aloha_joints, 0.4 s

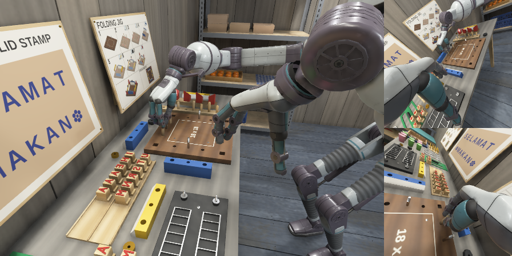R joints 112 37 -71 90 72 -60 12, 883 -57 78, 6 6 -100, 76 64 8, 0, tips 21 47 153, 34 69 155, 9 64 154. L joints 111 67 -54 102 105 -80 -25, 712 338 212, 0 0 -100, -50 86 0, 119, tips 22 14 152, 30 -130 154, 6 -130 154. Torso joints 289. Camera 893 695 479, -14 -86 -50, -99 15 1
[1.946, 1.164, -0.951, 1.776, 1.828, -1.391, -0.436, 1.00, 0.022, 0.014, 0.152, 0.030, -0.130, 0.154, 0.006, -0.130, 0.154, 1.962, 0.648, -1.239, 1.578, 1.249, -1.041, 0.210, 0.00, 0.021, 0.047, 0.153, 0.034, 0.069, 0.155, 0.009, 0.064, 0.154, 0.289]

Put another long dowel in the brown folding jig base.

[1.946, 1.164, -0.951, 1.775, 1.828, -1.391, -0.436, 1.00, 0.022, 0.014, 0.152, 0.030, -0.130, 0.154, 0.006, -0.130, 0.154, 1.951, 0.648, -1.241, 1.578, 1.241, -1.032, 0.209, 0.00, 0.022, 0.052, 0.152, 0.033, 0.065, 0.154, 0.009, 0.064, 0.154, 0.289]
